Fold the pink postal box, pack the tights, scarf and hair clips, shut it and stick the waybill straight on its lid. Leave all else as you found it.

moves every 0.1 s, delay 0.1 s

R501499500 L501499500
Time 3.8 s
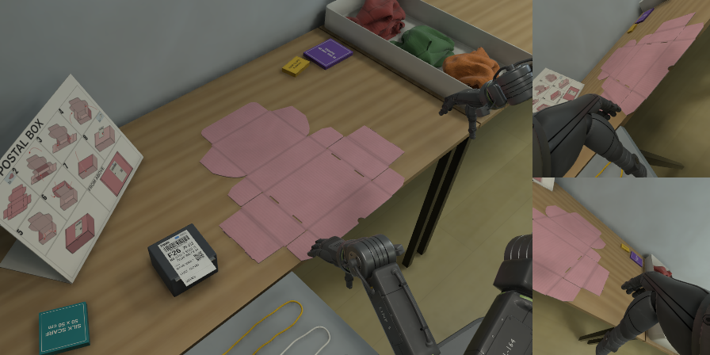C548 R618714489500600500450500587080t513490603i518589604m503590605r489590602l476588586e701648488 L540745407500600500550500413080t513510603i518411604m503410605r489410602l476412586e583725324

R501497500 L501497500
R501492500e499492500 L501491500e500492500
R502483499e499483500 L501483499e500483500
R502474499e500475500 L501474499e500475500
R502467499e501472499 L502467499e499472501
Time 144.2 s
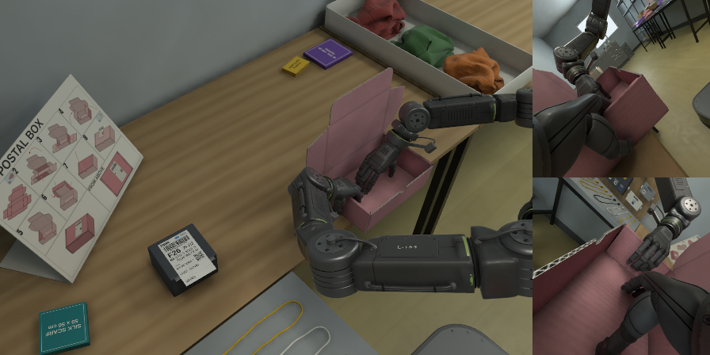C548 R578766487498600499420498440080t513490603i518588605m504590605r490590602l477587586e669711500 L554762462516598511419519445028t512476604i518438605m503434605r490437602l477436592e533697379

L499499497499501502500t502488497i499511498m500505499r500504500l500504500
L499499496t502487496i499513497m500504499r500503500l500503500
L500499497500501500500t503486496i499515497m500504500r500503500l500502500
Lt503485495i500516496m500504499r500504499l500502500
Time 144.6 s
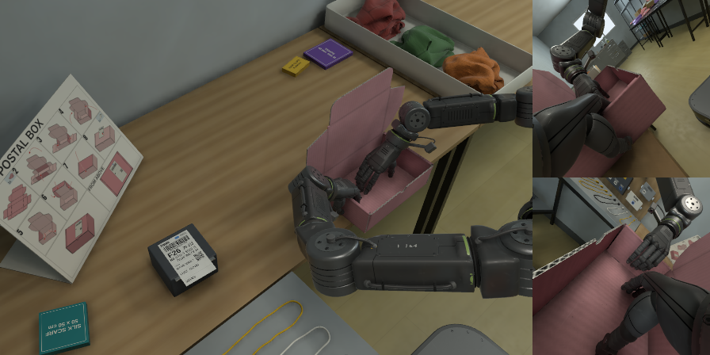C548 R578766487498600499420498440080t513490603i518588605m504590605r490590602l477587586e669711500 L554762462514599509418517446022t512473603i517438605m503438604r490441602l477440592e532697379

L500499498500501500500t503484495i500517496m500504499r500505499
Lt504482494i500518496m500505499l500502500
Rm500490503 Lt504481493i500519495
Lt504480492i500520494m500506498
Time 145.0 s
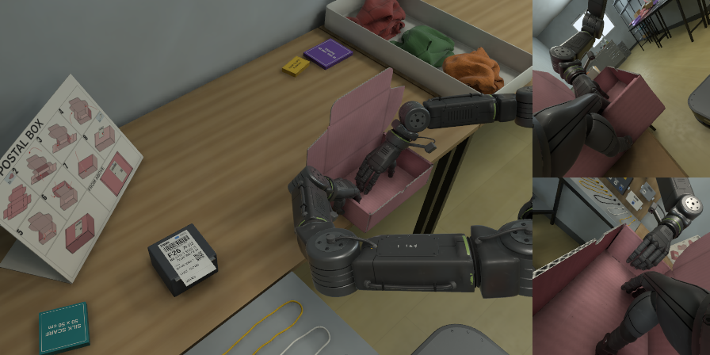C548 R578766487498600499420498440080t513490603i518588605m504591605r490590602l477587586e669711500 L554762462515598509417517446021t512473603i517439606m503440605r490442602l477442592e532697379

Rt499500500 Lt504479491r500505499l500501500
Lt504478491i500509498m500504500r500503500l500503500
Rt499501500m500489502 Li501506501m500507501r500510499l501512498
Li501507501l502511497
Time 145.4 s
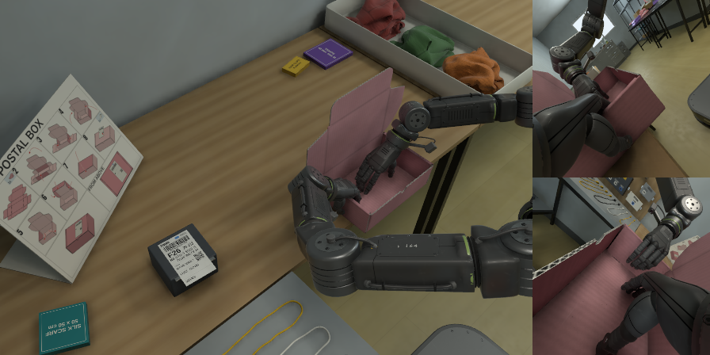C548 R578766487498600499420498440080t513491603i518588605m504590605r490590602l477587586e669711500 L554762461514598509417517446021t512472603i517438606m503439606r489442603l476446592e532697379

Lt503480492r500510498l503511497
Rt500501500 Lt503479491l504510497
Ll504510496
Rt501503500 Lt503478491r501507498
Li500507500
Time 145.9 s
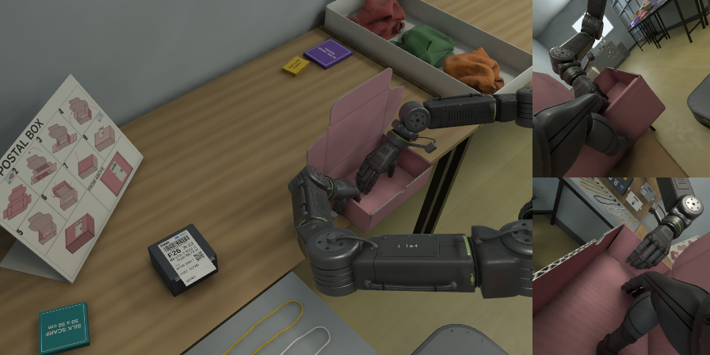C548 R578766487498600499420498440080t513492603i518588605m504591605r490590602l477587586e669711500 L554762461515598509417517447020t513473604i518439607m503441607r489444603l477449591e533697379

Rm500488502 Ll502509497
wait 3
Rm499487501
hold
Lm501509500r501512496l504510496
Li500509498m500508500r501513495
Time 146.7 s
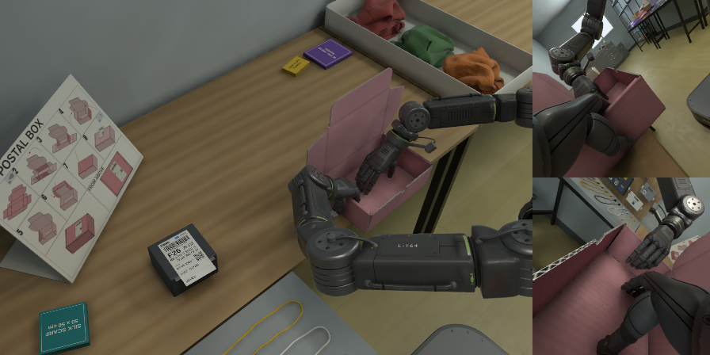C548 R578766487498600499420498440080t513492603i518588605m503591605r490590602l477587586e669711500 L554762461515598509417517448020t513474604i518439608m503442607r489444603l476449591e533697379

Rm500487502
hold
Rm500486502 Li500507499r501511496
Rt501501500 Lt503476490m501507498
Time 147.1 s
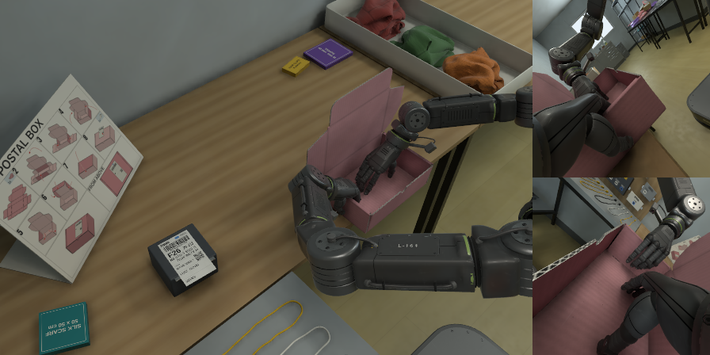C548 R578766487498600499420498440080t513492603i518588605m503591605r490590602l477587586e669711500 L554762462515598509417517448020t513474604i518440607m502443608r489446603l477450591e533697379

hold
hold
Rm500486503
Rm500485503
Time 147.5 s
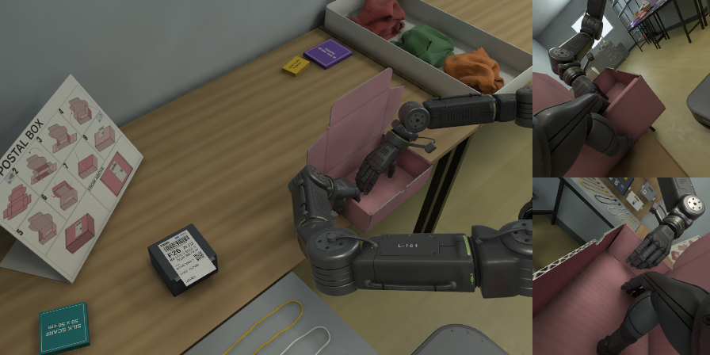C548 R578766487498600499420498440080t513492603i518588605m503590605r490590602l477587586e669711500 L554762461515598509417517448018t513474604i518441607m503444608r489447603l477451590e533697379

Rt501501501
hold
hold
Rt501501500
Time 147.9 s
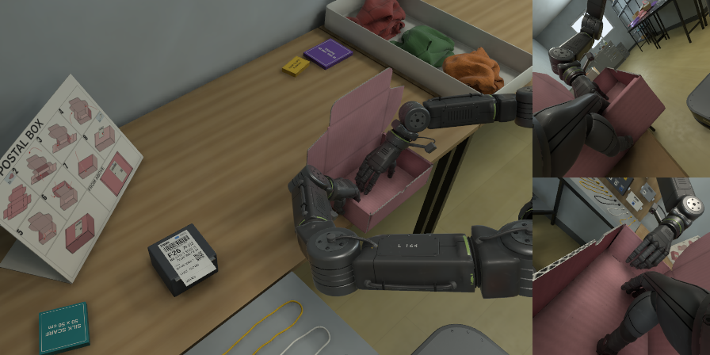C548 R578766487498600499420498440080t513493603i518588605m503590605r490590602l477587586e669711500 L554762461515598509417517448018t513473604i518442607m503444607r489447603l477451590e533697379

hold
hold
hold
Rm499485502 Li500510498m500511497r502513495l504510496
Li500511498m501512495
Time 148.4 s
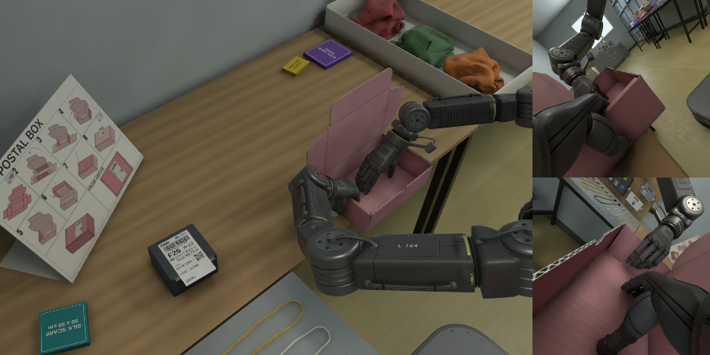C548 R578766487498600499420498440080t513493603i518588605m504590605r490590602l477587586e669711500 L554762461515598509417517448017t513473604i518442607m503444607r489448603l477451590e533697379

hold
Lt503476490i499508499m501509497r501509495
Li499505499m500506498r501507496
hold
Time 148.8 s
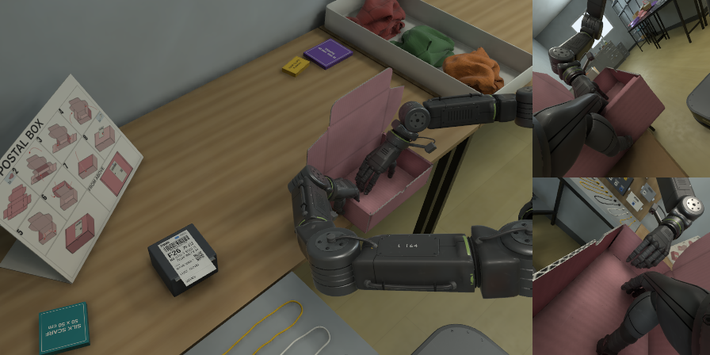C548 R578766487498600499420498440080t513493603i518588605m503590605r490590602l477587586e669711500 L554762461515599509417517447011t513473604i518447607m504450606r490452601l478455589e533697379

Li500505499r501508497
hold
Rm500485501
hold
Rt500501500
hold
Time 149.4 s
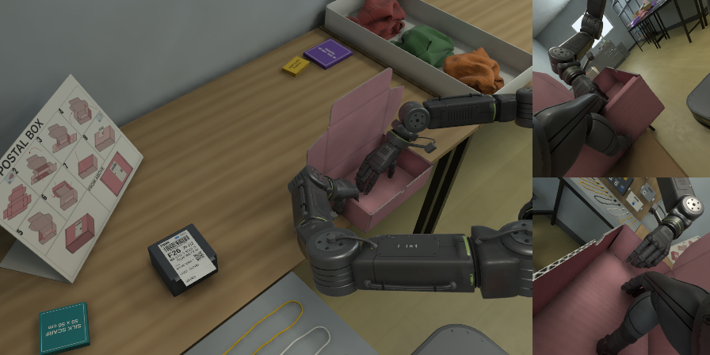C548 R578766487498600499420498440080t513493603i518588605m503589605r490590602l477587586e669711500 L554762461514599509417517447010t512472603i518448607m503450605r490453601l478455589e533697379

Rm500486502
Rm500487502
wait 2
Li499507498m501512493r501512494l504509495
Rm500488502 Li499509497
Lm500511494
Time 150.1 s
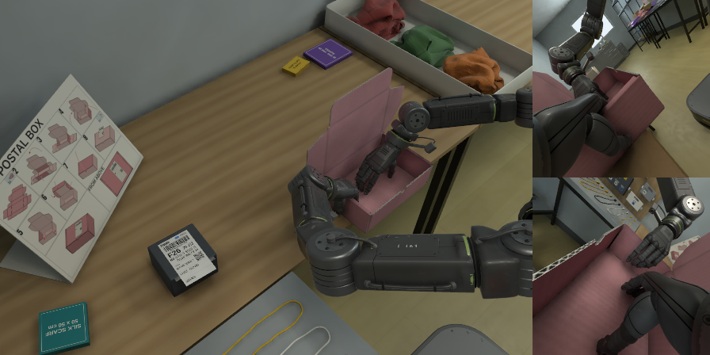C548 R578766487498600499420498440080t513493603i518588605m503587605r490590602l477587586e669711500 L554762461514599509417517447004t513469603i518451606m504453604r490456600l479457588e533697379

Rt499498501 Lt501481491i500506498
Rt499498500m500490502
hold
Rm501491503 Lr500507496
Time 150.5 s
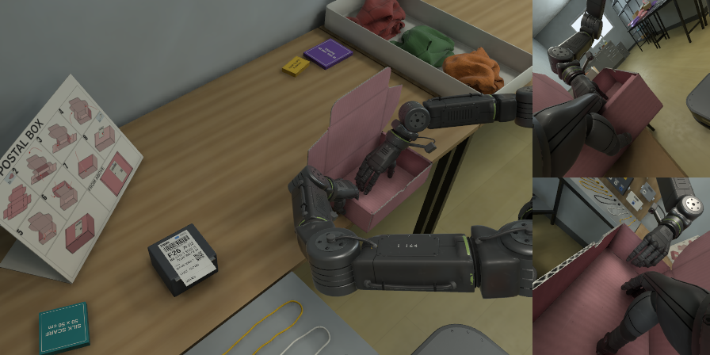C548 R578766487498600499420498440080t513492604i518588605m503588605r490590602l477587586e669711500 L554762461514599509417517447004t513470603i518452606m503454603r491457600l479457588e533697379

Rt500499500
hold
Rt500499500m501491502
Rt500499500
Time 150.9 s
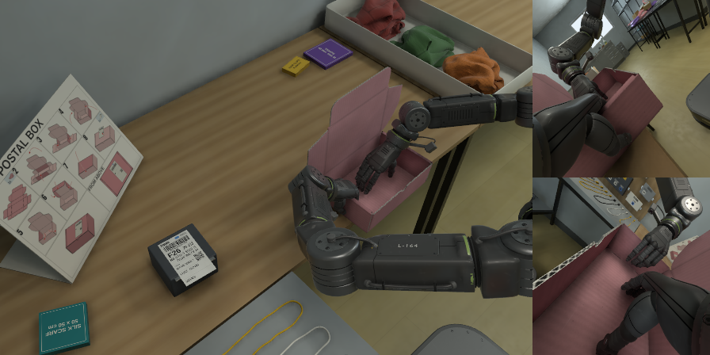C548 R578766487497600499420497440080t513491603i518588605m503588606r490590602l477587586e669711500 L554762461514599509417517447004t513470603i518452606m503455603r489457599l479458588e533697379

Rt500498500m500492502
hold
hold
R504485501501499497500m501493502 L500499498502497498500t500498501i499504499m500497502r500496503l498493504
R506463502m501493501 L501500497503495497500t500494499i499506498m500498501
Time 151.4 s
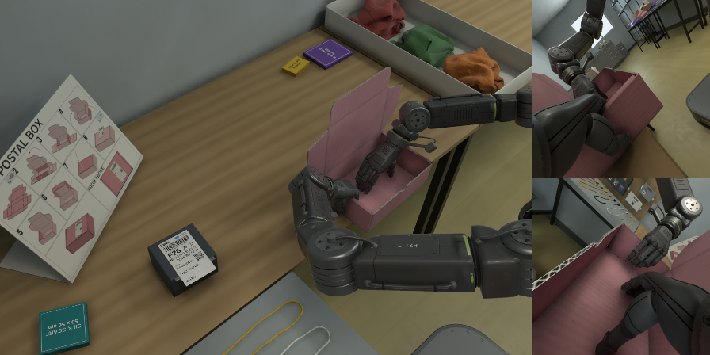C548 R579765487498600499420498440080t513489603i518588605m503587607r490590602l477587586e670711500 L554762461515599509417517447005t513470603i518452606m503454604r489456600l479457589e533697379

R510442504501500498500 L501503497502495497500t500493499m500499501r500498502
R518434506501504499500m500505498 L502507497t500492498i500508497m501503499
R528436510500508499500m499508498 L502509498501498499500t501493498
R538444515500513499500 L502511499r500501499
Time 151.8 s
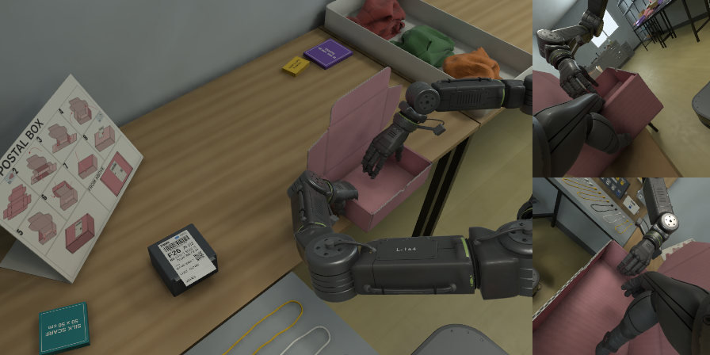C548 R583746489499600500418500443080t513489603i518588605m504586606r490590602l477587586e675703505 L554763461517598512420520444005t512470604i518452606m504453605r489454602l477451592e532698377

R546457520499517499500e551476511 L501512499
R553471525499521499500e560477507 L501513499
R557481528499523499500e564481501
R559487530499524499500e566483495 Lt501492498i499506498r500499501
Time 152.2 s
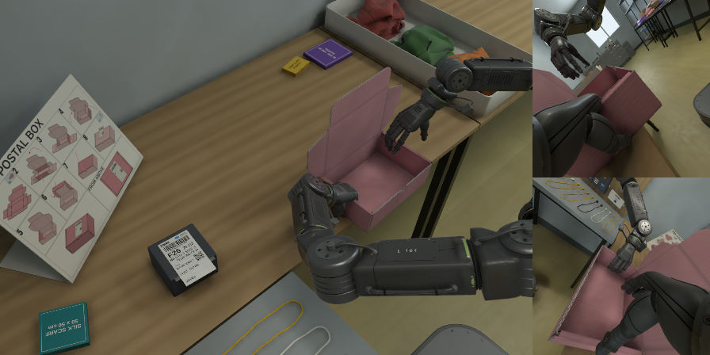C548 R599735496500600500408500461080t513489603i518588605m503589605r490590602l477587586e693695508 L554765461517598512420521443005t513470604i518452606m504453604r489454601l477451592e533699377

R558490531500525499500e565483490 Li499507498m500501500
R558491531500525499500 Lr501500500
R558491530500525500500
R555491528500523500500
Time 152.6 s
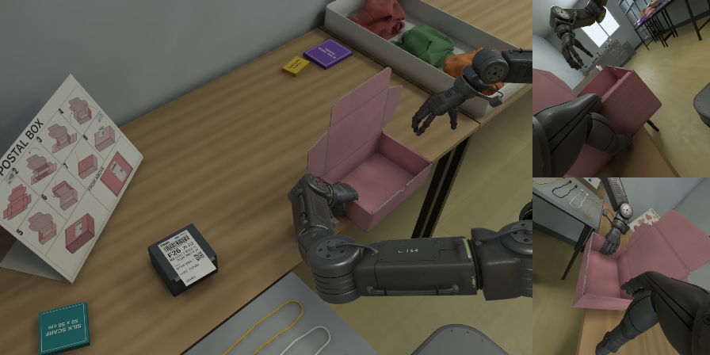C548 R618732506500600500401500488080t513489603i518588605m503589605r490590602l477587586e714689504 L554765461517598512420521443005t513470604i518452606m504453605r490454602l477451592e533699377

R540494520499517499500
R522496511500509499500
hold
hold
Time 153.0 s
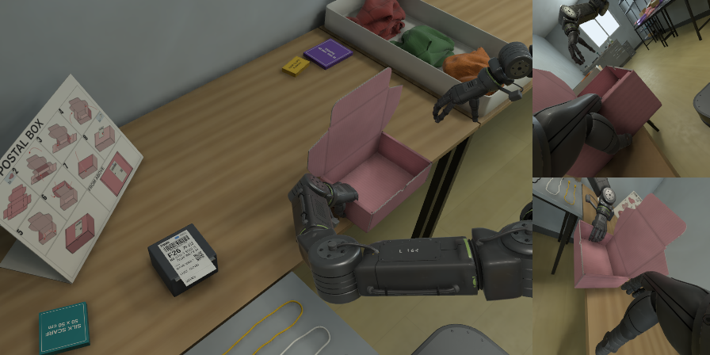C548 R628730511500600500400500503080t513489603i518588605m503589605r490590602l477587586e724685500 L554765461517598512420521443005t513471604i518452606m504453605r490454602l477451592e533699377

R500500500
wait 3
R499500500
hold
hold
R499500500 L501510498
L501511498
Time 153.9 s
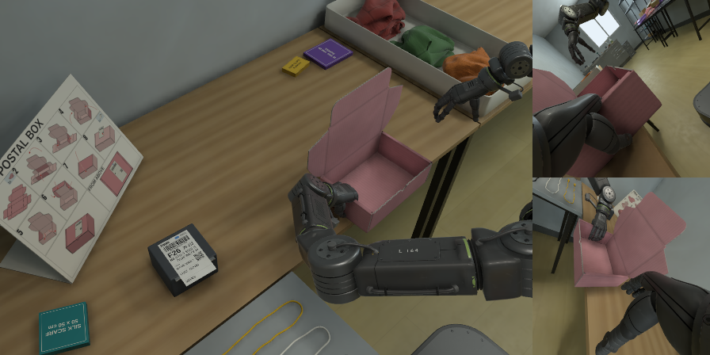C548 R628730512500600500400500503080t513489603i518588605m503589605r490590602l477587586e724685500 L554765461517598512420521443005t513470604i518452606m504453605r490454602l477451592e533699377

L501513498
L501514498
hold
hold
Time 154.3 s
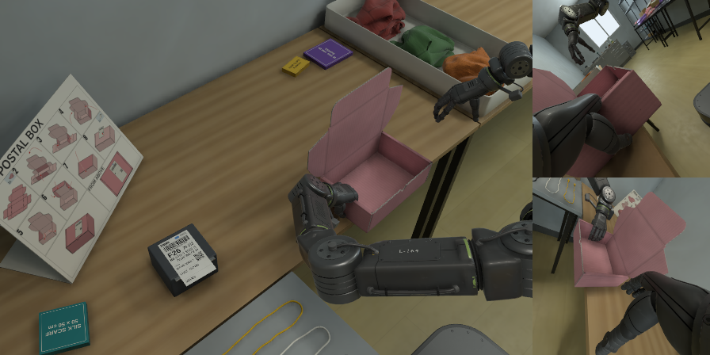C548 R628730512500600500400500503080t513489603i518588605m503589605r490590602l477587586e724685500 L554765461517598513420521443005t513471604i518452606m504453605r490454602l477451592e533700377

hold
hold
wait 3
L501514498
hold
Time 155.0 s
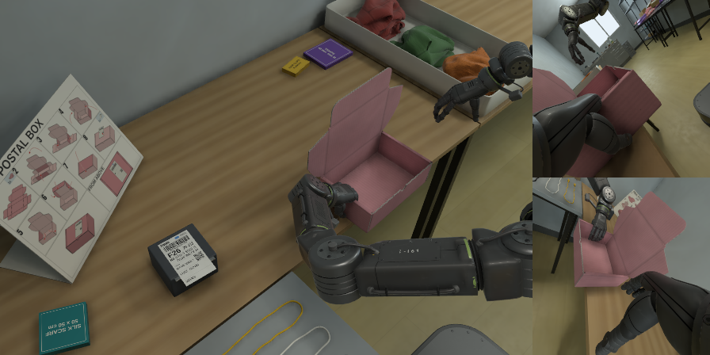C548 R628730512500600500400500503080t513489603i518588605m503589605r490590602l477587586e724686500 L554765461517598513420521443005t513471604i518452606m504453605r490454602l477451592e533700377

hold
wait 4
L501510498t501487496i499509497m500502499l500501500
L501506498t501483494i499511496m500503499r500501500
L501503498e499498501
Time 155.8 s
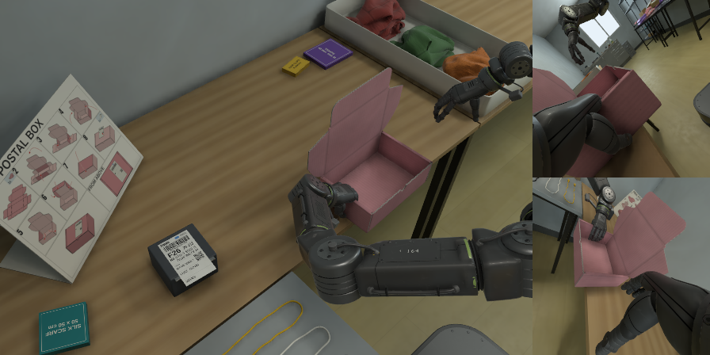C548 R628730512500600500400500503080t513489603i518588605m503589605r490590602l477587586e724686500 L554765461517598512420521443005t513470604i517453606m504453605r490454602l477451592e533700377

L500499500l500501500
L493499507500501500500
L486499516
L480499524500502499500
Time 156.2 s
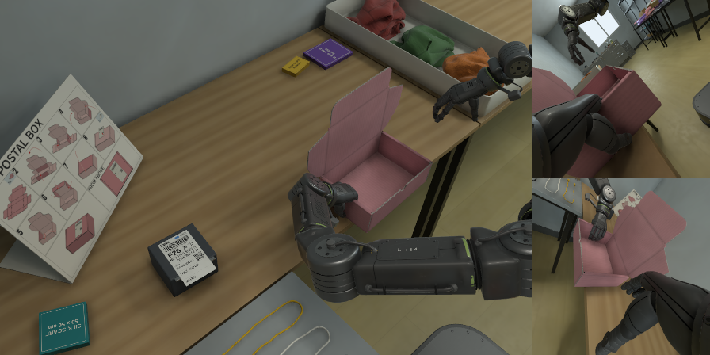C548 R628730512500600500400500503080t513489603i518588605m503589605r490590602l477587586e724686500 L553765462516598512420520444004t513470604i517452606m504453605r490454602l477452592e533699379

R500500499 L477500527500502499500
L477500527501502500500
L477500527501502500500
L477500527
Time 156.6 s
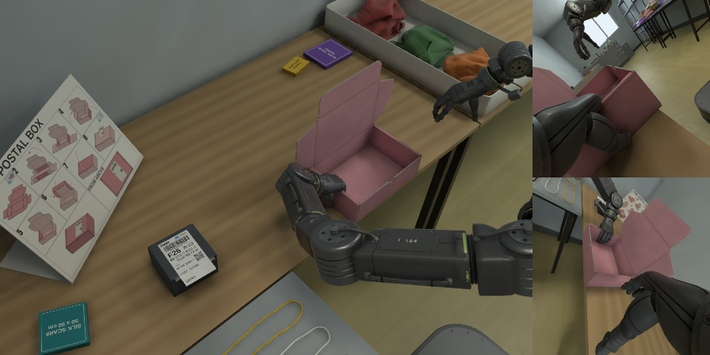C548 R628730512500600500400500503080t513489603i518588605m503589605r490590602l477587586e724686500 L545765471517598511419521446004t513470604i517452606m504453605r490454602l477452592e537701391

L478499526500502500500
L484499518
hold
hold
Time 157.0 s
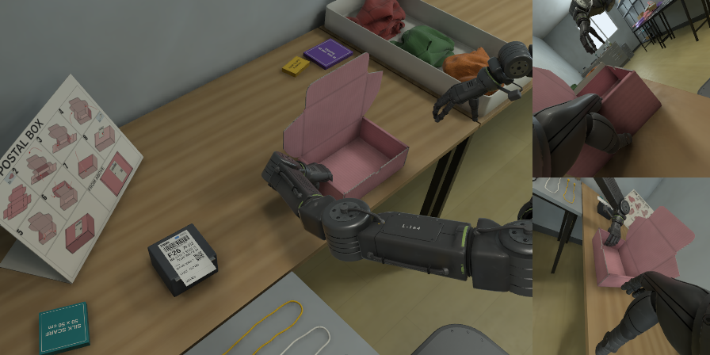C548 R628730512500600500400500503080t513489603i518588605m503589605r490590602l477587586e724686500 L539765478518598511418521447004t513470604i517452606m504453605r490454602l477452592e543702403

hold
hold
Lm500504498r500502499l500501500
L501500499
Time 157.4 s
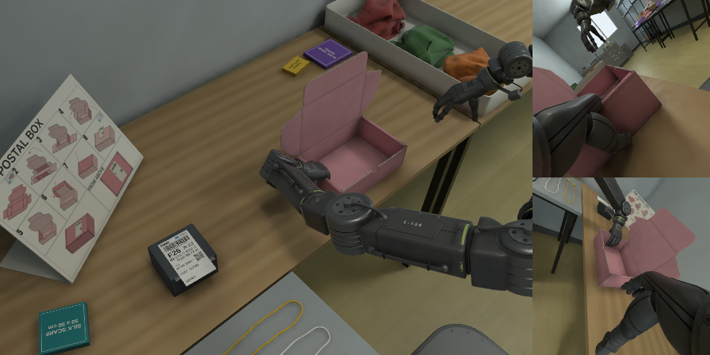C548 R628730512500600500400500503080t513489603i518588605m503589605r490590602l477587586e724686500 L538765479518598511418520447004t513470604i517452606m504453605r490454602l477452592e543702403

Lt501487496i500509497m500503499
Lt500496499i500503499m500501500r500501500
Lt500501500i500499500m500499500r500499500l500499500
Lt500501500i500499500m500498500r500498500l500498500
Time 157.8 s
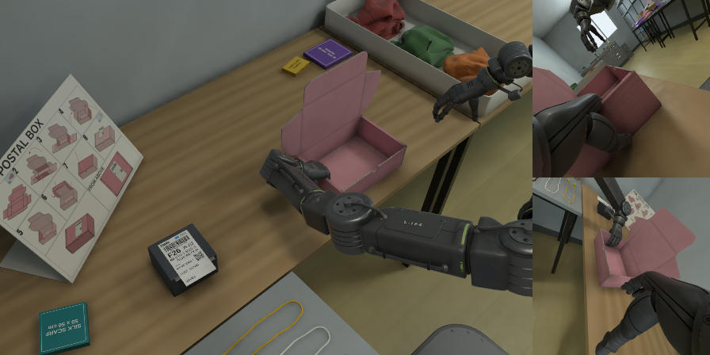C548 R628730512500600500400500503080t513489603i518588605m503589605r490590602l477587586e724686500 L539765479517598511418520447006t513471604i517452606m504453605r490454602l477453592e543702404

Lt500501500i500498500m500498500r500497500
Lt500502500i500498500m500497500r500497500l500496500
Lt500505500i499493499m500494500r500492500l500492500
Lt500512500i500487499m500489500r500489500l500488500
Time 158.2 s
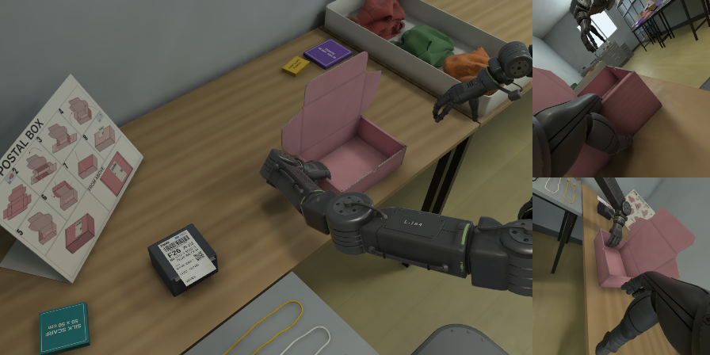C548 R628730512500600500400500503080t513489603i518588605m503589605r490590602l477587586e724686500 L539765479518598511418520447011t513473604i517449606m504450605r490451602l477450592e543702404

Lt500515500i500483498m500488500r500486500l499485500
Lt500515500i501485499m500487500r500485500l499485500
Li500492500m500489500l501489500
Lt500508500i500497501r500494500
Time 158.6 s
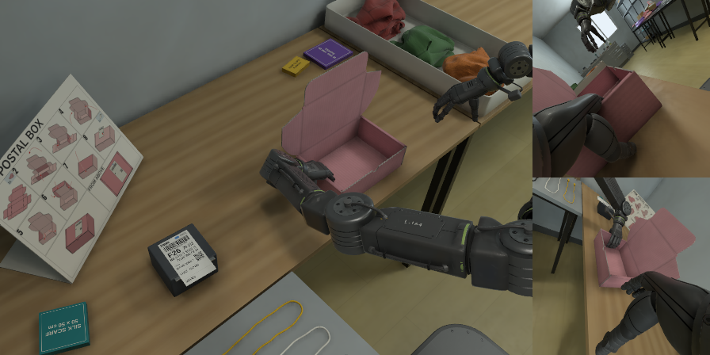C548 R628730512500600500400500503080t513489603i518588605m503589605r490590602l477587586e724686500 L539764479518598511418521447041t513486604i517431605m504435605r490434602l476432592e543702404

Lt500507500
Lt500508500
hold
Lt499507500
Lt499507500
L500501498
